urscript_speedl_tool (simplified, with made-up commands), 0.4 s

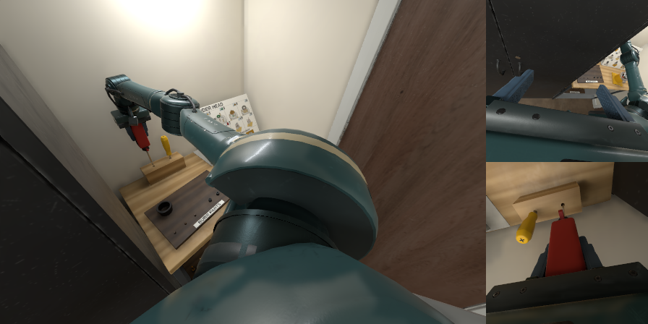R -432 340 597, -20 96 19, -70 0 -71, 42. L -308 -11 -180, -34 60 72, 81 -21 55, 110. Base. Head -73 39. Camera 576, 0 63 78, 100 0 0

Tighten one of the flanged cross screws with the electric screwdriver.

right: speedl(in_tool([0.010, -0.070, -0.150, 0.11, 0.00, 0.38]), a=5)
right: rq_move(181)
left: speedl(in_tool([0.000, 0.000, 0.000, 0.00, 0.00, 0.00]), a=5)
left: rq_move(0)
set_base([0.000, 0.000, 0.000])
set_head([0.00, 0.00])
